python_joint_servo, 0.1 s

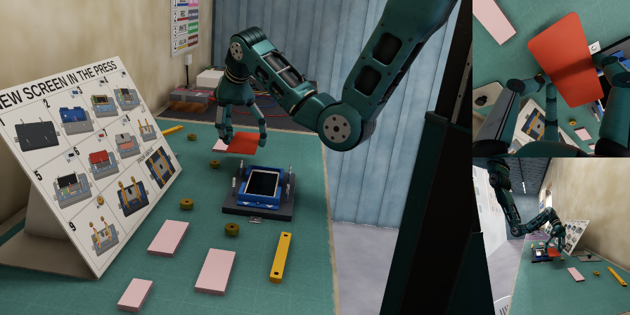R joints 57 14 110 -20 -88 -153, 271 -369 79, 1 -1 -100, 0 100 -1, 48, tips 0 -11 153, 65 38 152, -9 5 153. Torso joints 733. Base. Camera 599 518 408, -34 -87 -37, -94 34 5
arm.servo_j([1.003, 0.237, 1.926, -0.354, -1.537, -2.672])
arm.gripper.move(0.048)
arm.move_thumb(0.000, -0.011, 0.153)
arm.move_index(0.065, 0.038, 0.152)
arm.move_middle(-0.009, 0.005, 0.153)
torso.move(0.733)
base.move(0.000, 0.000, 0.000)

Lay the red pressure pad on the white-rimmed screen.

arm.servo_j([0.882, 0.127, 2.116, -0.420, -1.659, -2.613])
arm.gripper.move(0.033)
arm.move_thumb(0.000, -0.010, 0.153)
arm.move_index(0.058, 0.034, 0.153)
arm.move_middle(-0.008, 0.005, 0.152)
